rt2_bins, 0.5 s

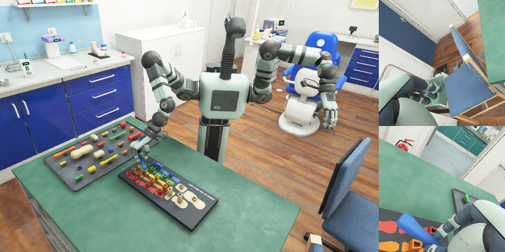R 474 -402 99, 22 6 -97, 34 -94 2, 2, tips 13 28 105, 13 48 105, 6 38 53, -9 36 47. L 436 352 318, 0 0 -100, -100 0 0, 81, tips 13 10 103, 18 -89 104, 3 -89 105, -11 -90 102. Base. Camera 1265 -235 796, -84 4 -54, 1 100 5

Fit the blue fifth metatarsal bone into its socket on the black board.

0 137 205 126 128 128 196 255 128 128 128 128 128 128 128 128 128 128 128 128 128 128 128 128 128 128 0 128 128 128 128 128 128 128 128 128 128 128 128 128 128 128
